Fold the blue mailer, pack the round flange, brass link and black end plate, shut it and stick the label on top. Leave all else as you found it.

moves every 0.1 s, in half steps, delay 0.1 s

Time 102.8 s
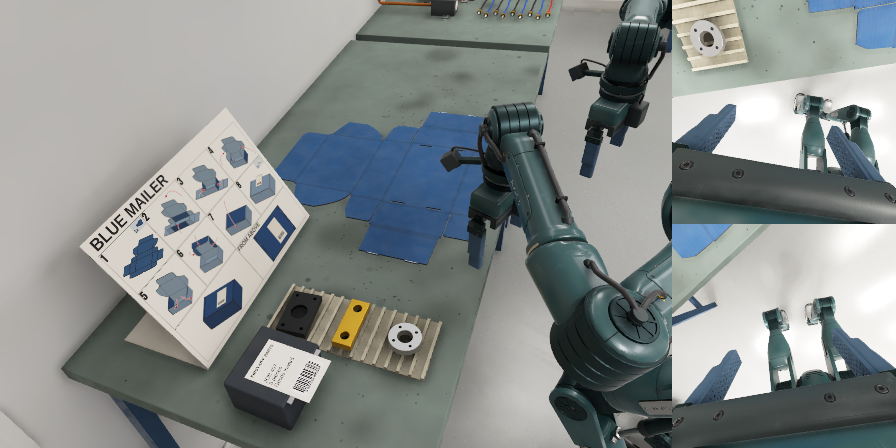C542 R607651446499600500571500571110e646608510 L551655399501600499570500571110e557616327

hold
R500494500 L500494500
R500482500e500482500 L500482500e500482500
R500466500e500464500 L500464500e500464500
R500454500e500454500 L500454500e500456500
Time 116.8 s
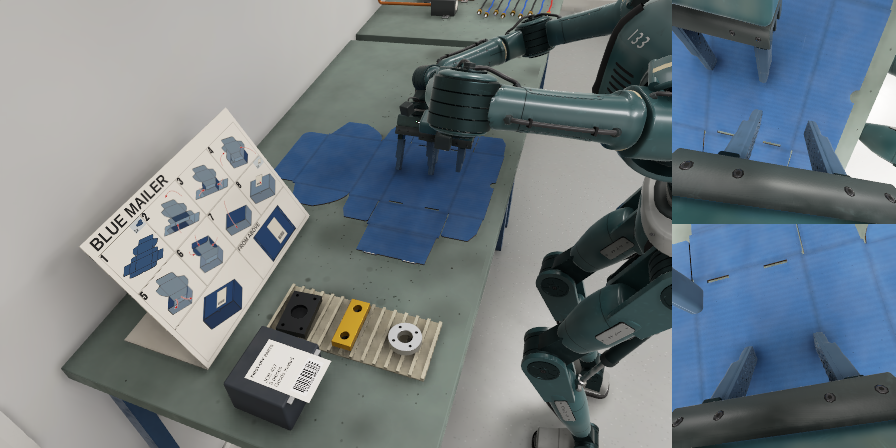C542 R527691503477583449408500540070e608642561 L542678485500599515592506461043e534595408

L475522510506500497500
L478524509
L479516508501500499470
L488474495499500499500
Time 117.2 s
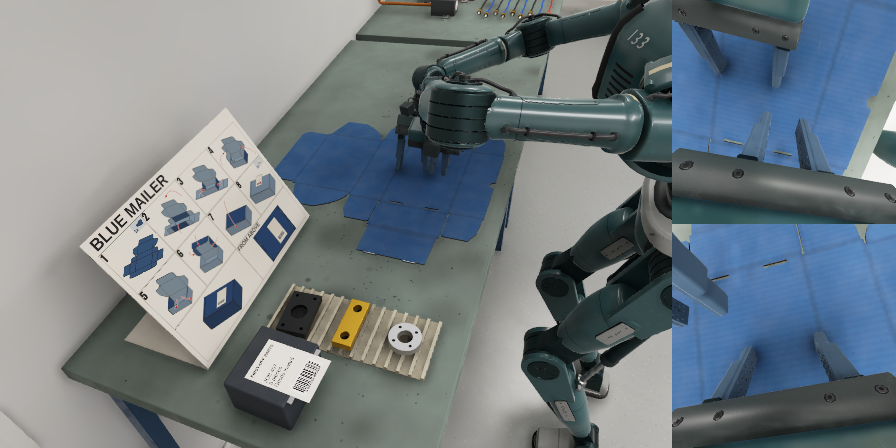C542 R527691503477583449408500540070e608642561 L537683487502598518592505461021e533599408

L499430477497500500500
L508424459494500500500e509454457
L514444443493500499500e512460449
L522470425494500497500e514474434
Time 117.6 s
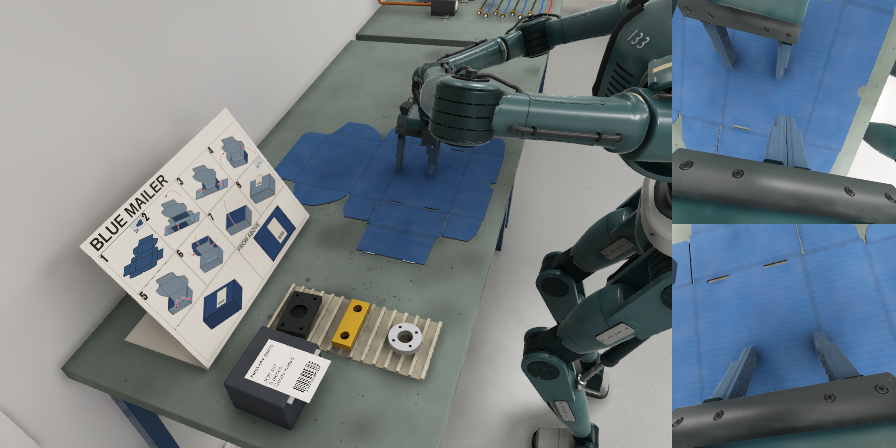C542 R527691503477583449408500540070e608642561 L538670480502599515592504461000e535591399

L527490408494500497500e518484419
L527498403493500499500
L528500404
L534514409493500499500
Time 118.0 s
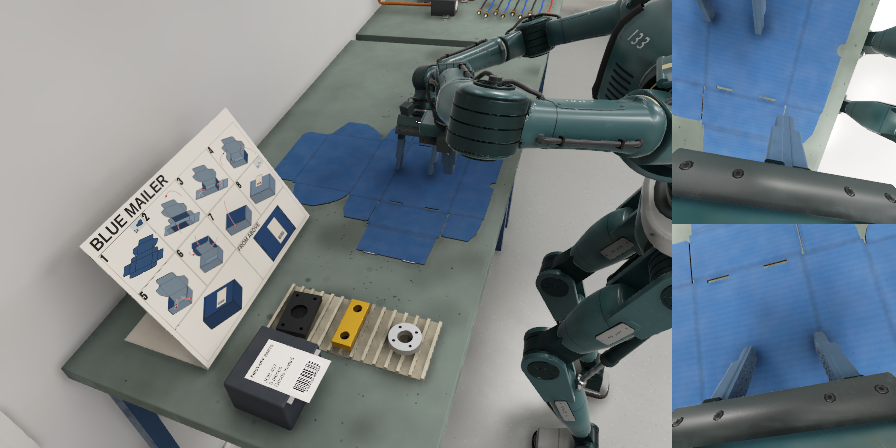C542 R527691503477583449408500540070e608642561 L544667460503599511592502461000e540589380

L538526423493500499500
L525522455
hold
hold
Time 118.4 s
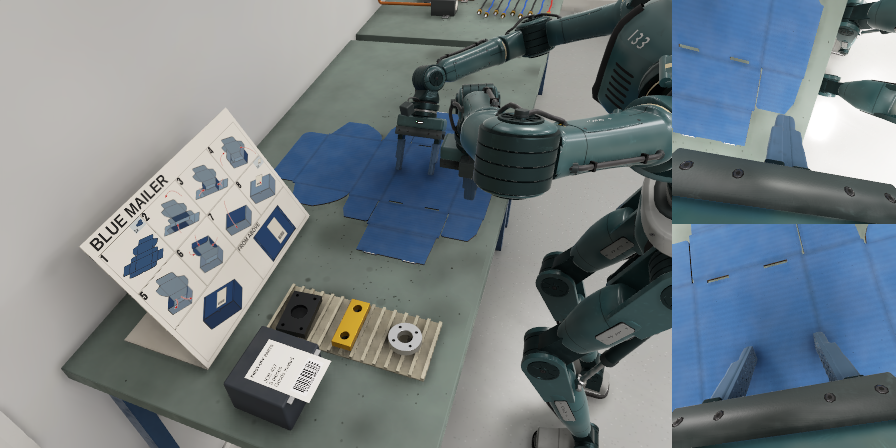C542 R527691503477583449408500540070e608642561 L550670447503600509592501461000e543592372

hold
hold
L497502500
L496502499
hold
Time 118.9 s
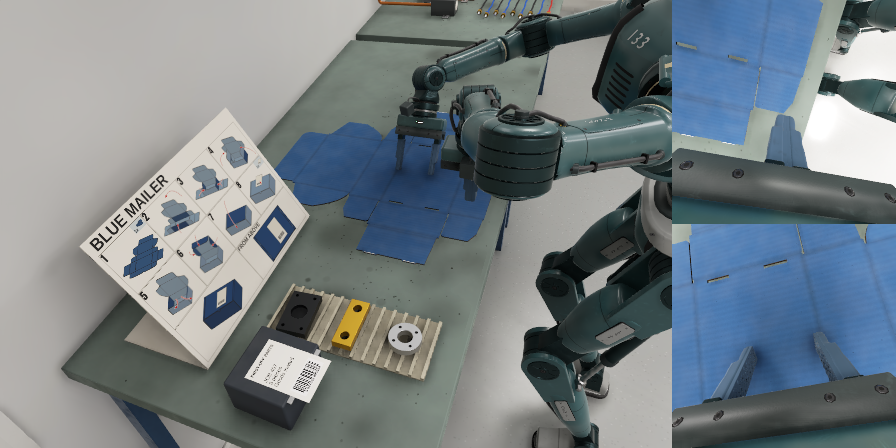C542 R527691503477583449408500540070e608642561 L550670447503600508592500461000e543592372

L497502500
hold
hold
L509490538499500501540e485480546
L520482576497500503540e471468590
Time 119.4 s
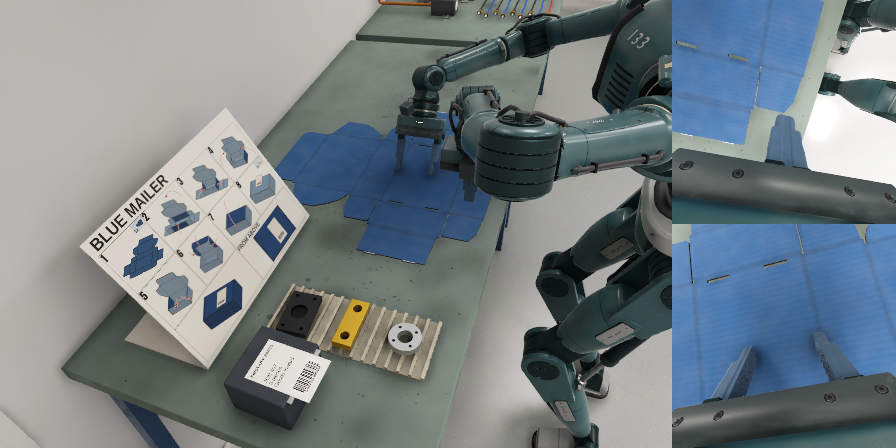C542 R527691503478583449408500540070e608642561 L551670450503600508592501461002e541590375

L528486596496500504540e470472616
L531498602496500504540e476482627
L531508602499500504540e486490625
L528516594499500504540e494500614
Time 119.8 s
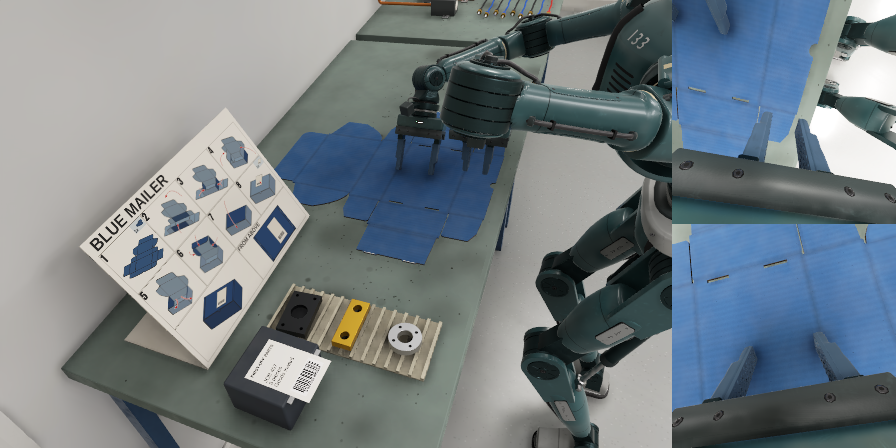C542 R527691503477583449408500540070e608642561 L558669471499600505592503461038e537585403

L520536567499500504540e497514589
L509558541499500504540e497528565
L502576518499500504539e496538548
L499580504e497542536
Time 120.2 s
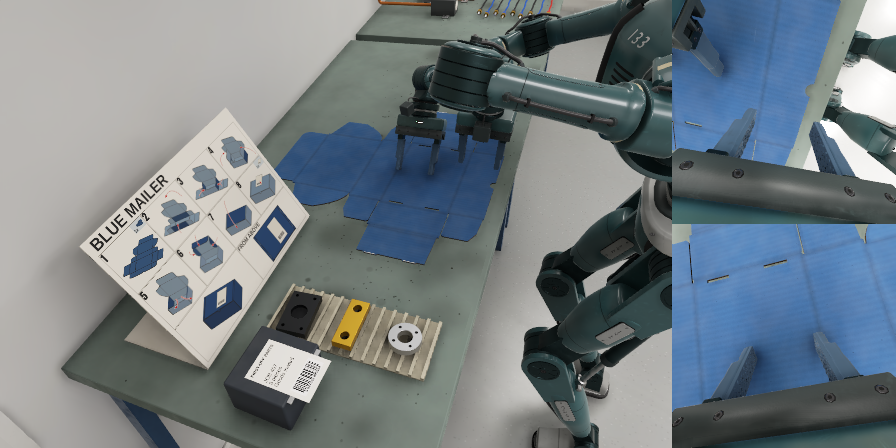C542 R527691503477583449408500540070e608642561 L561680481495600503592506461074e536591419

L497552500499502501500e496528516
L497518500e497512503
hold
hold
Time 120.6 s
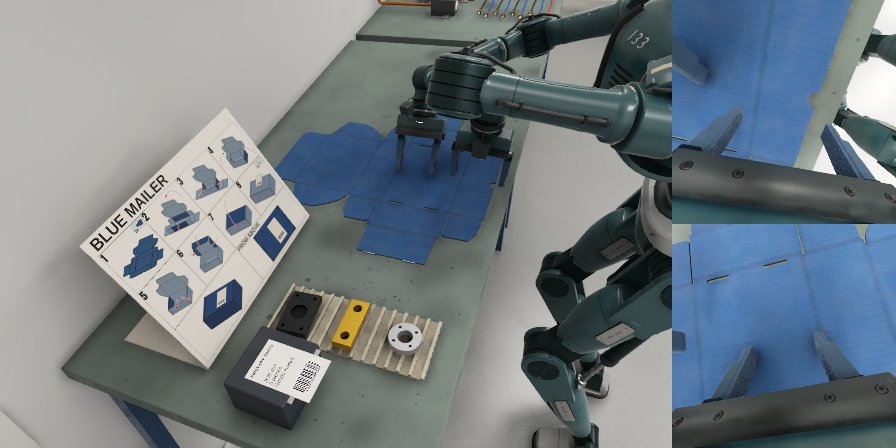C542 R527691503477583449408500540070e608642561 L561687481494600502591506460095e536595421

L496524499
L493546499
L494546500
L492534503
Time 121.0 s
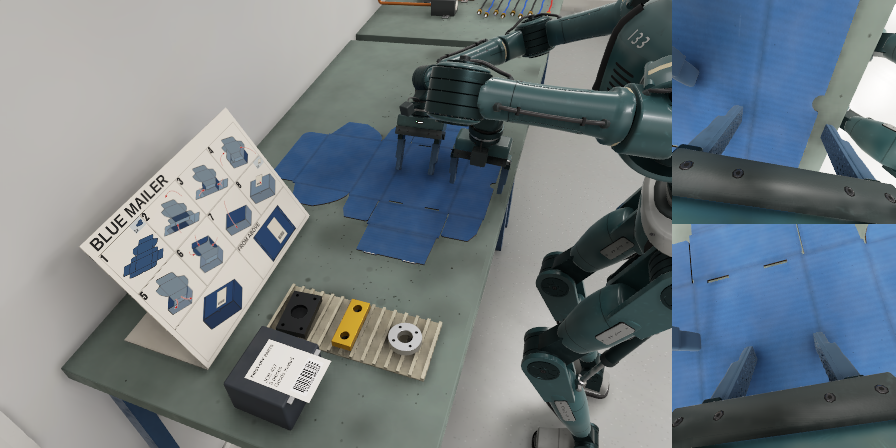C542 R527691503477583449408500540070e608642561 L560694481494600502591506460095e535599423

L479518508
L468510511e500500500
L467502513
L476494508503498506500
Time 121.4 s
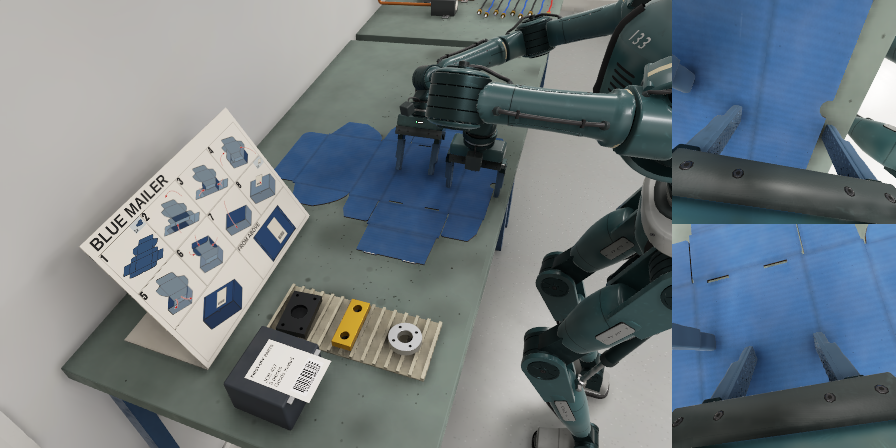C542 R527691503477583449408499540070e608643561 L558695482497600501592503460097e535600423

L483480506
L483466506
L479458508
L475458510
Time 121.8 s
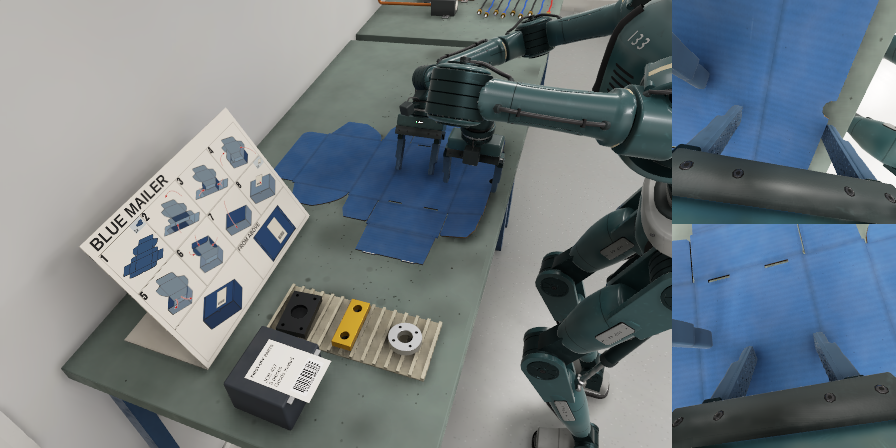C542 R526691503477583449408499540070e608643561 L557689483496600502592504460096e535597421

L469460513
L469468510
L492504485507500501500
L515544457511500499500e491512459
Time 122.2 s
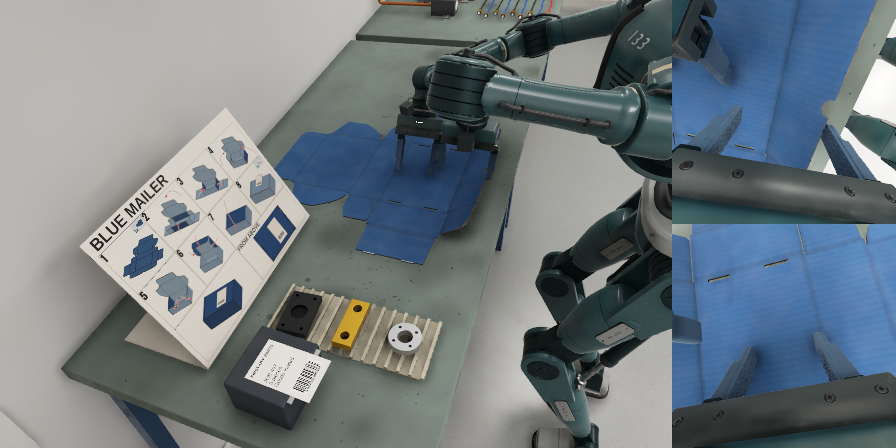C542 R526691503477583449408499540070e608642561 L555684483497600504592505460095e535595417

L517560461
L507556487
L490532505
L479504508
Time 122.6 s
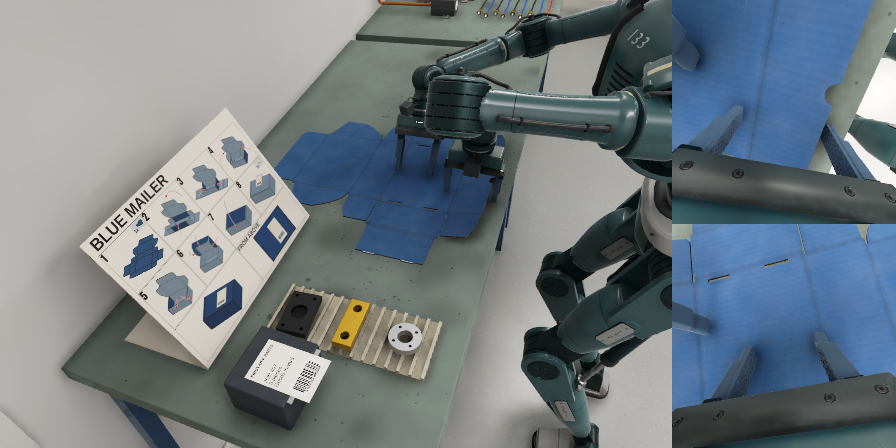C542 R526691503477583449408499540070e608642561 L556694478497600506592505460095e534600415

L478486509
L483470506501500501500
L481460509
L478458509
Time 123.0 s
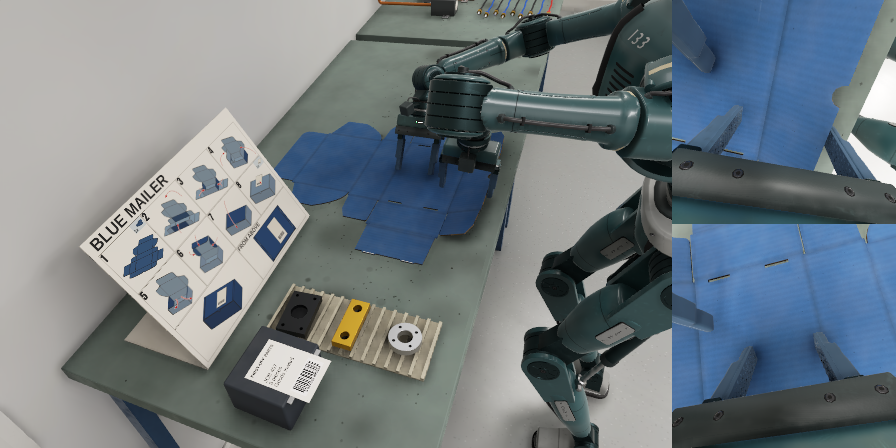C542 R526691503477583449408499540070e608642561 L554689479497600507592505460095e534597414

L471458511503500500500e504474484
L465458514507500498481e503478481
L462462514507500498500
L465470514506500497464
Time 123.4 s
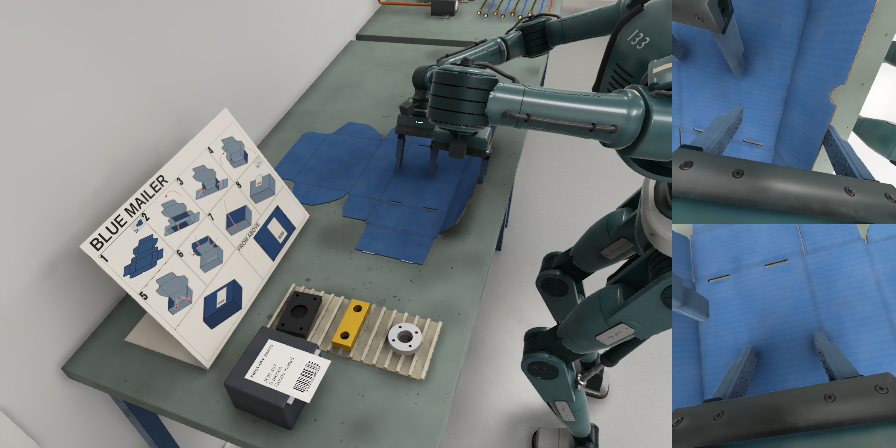C542 R526691503477583449408499540070e608642561 L548681482498599510592506460085e535593410

L465482514506500497500
L467492513506500497463
L468504511506500497500
L471512511506500497472
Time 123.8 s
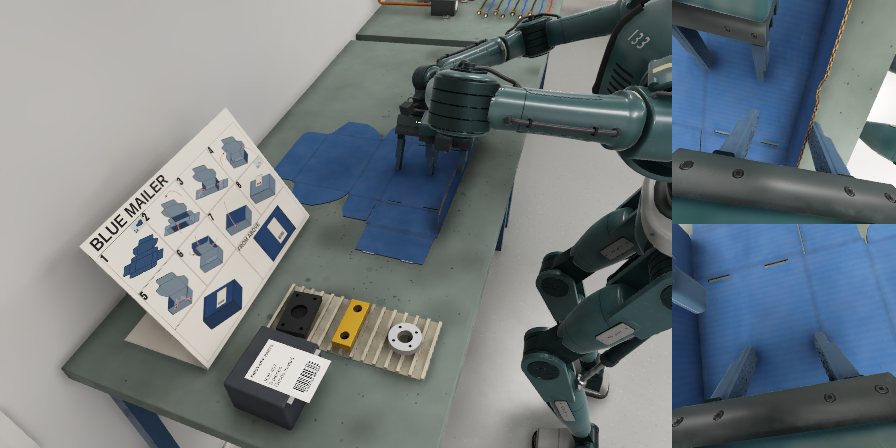C542 R526691503477583449408499540070e608642561 L542679484501599514592505460049e534595408

L472518510507500498500
L472524510507500498500
L472526510
L476518508500500500470
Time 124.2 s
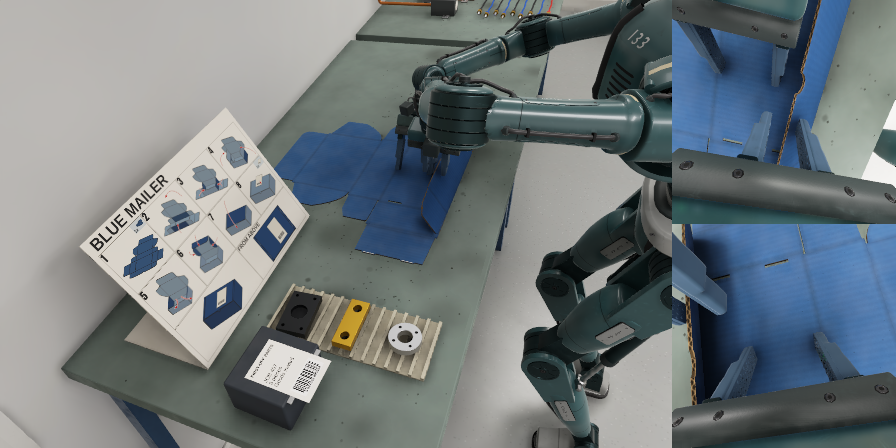C542 R526691503477583449408500540070e608642561 L537683486502598518592505461030e533599408

L486474495e503482494
L492428479499500501500e507456471
L504424460494500500500e509454457
L514442443493500499500e512462446
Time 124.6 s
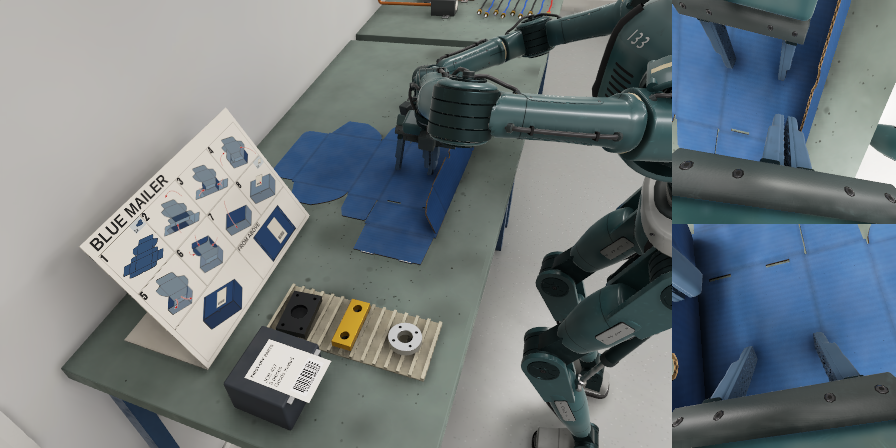C542 R526691503477583449408500540070e608642561 L536673482502599516592504461000e534593403

L521468424e514472431
L527488408496500499500
L528496401493500499500
L530500402493500499500
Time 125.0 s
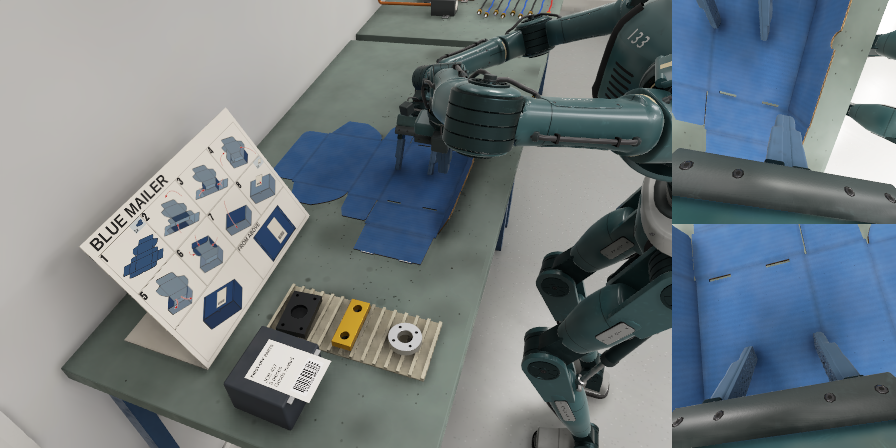C542 R526691503477583449408500540070e608642561 L542668463503599512592502461000e538589385

L536512411493500499500
L536526422493500499500
L522520455
L508508485
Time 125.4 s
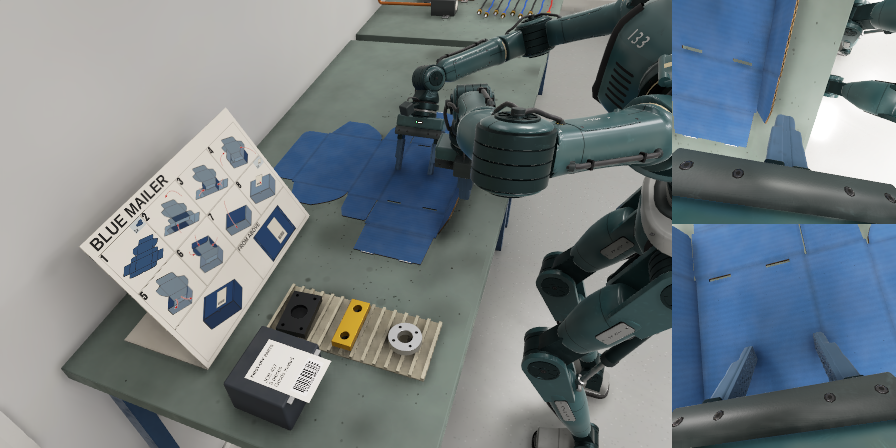C542 R526691503477583449408499540070e608642561 L549671447503600509592501461000e543592372

hold
hold
L493546505e489512515
L485586508499498499500e479528529
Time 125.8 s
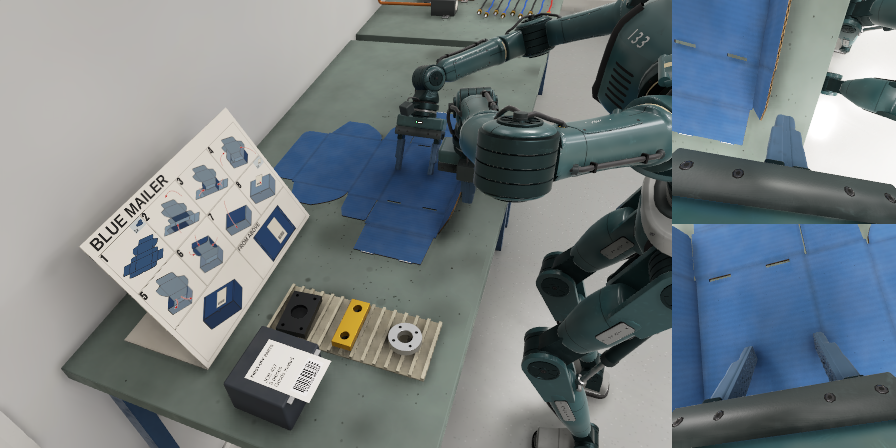C542 R526691503477583449408499540070e608642561 L549675447503600508592501461000e542593373

L468564509500486497500e484524523
L452520508500472497500
L448502512499466499500
L450502522499464499500
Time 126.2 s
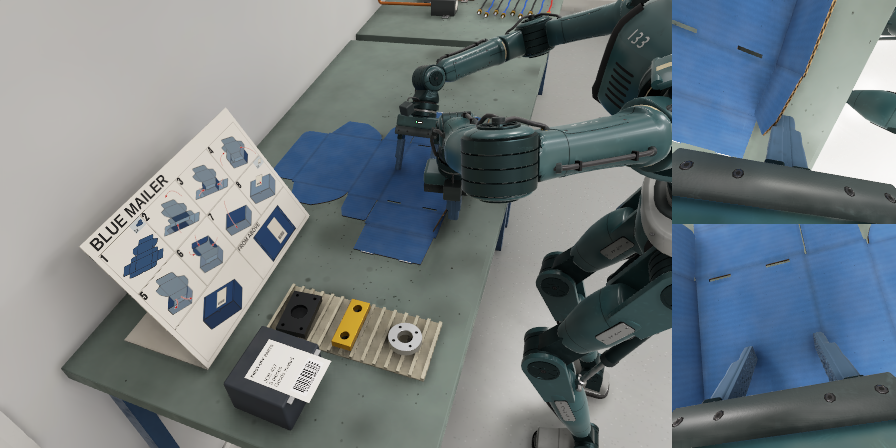C542 R526691503477583449408499540070e608642561 L540683449503600508597499477000e539596377

L456502533500464497500
L464502543500466497500
L474500549500466497500
L484500553497464497500e486498557
